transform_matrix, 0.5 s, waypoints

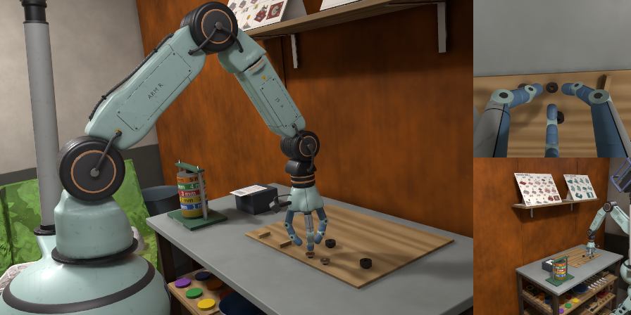R 467 -43 52, 0 0 -100, 53 85 0, 35, tips 0 -26 146, 22 13 146, -22 13 146. Base. Camera -178 -878 498, 48 86 -19, 85 -50 -12
matrix: -0.850 0.526 -0.001 0.467 0.526 0.850 -0.002 -0.043 0.000 -0.002 -1.000 0.052; gripper: 0.035; thumb: 0.000 -0.026 0.146; index: 0.022 0.013 0.146; middle: -0.022 0.013 0.146
base: 0.000 0.000 0.000

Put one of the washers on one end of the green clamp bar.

matrix: -0.850 0.527 -0.002 0.467 0.527 0.850 -0.002 -0.042 0.001 -0.003 -1.000 0.024; gripper: 0.036; index: 0.023 0.013 0.147; middle: -0.022 0.013 0.147
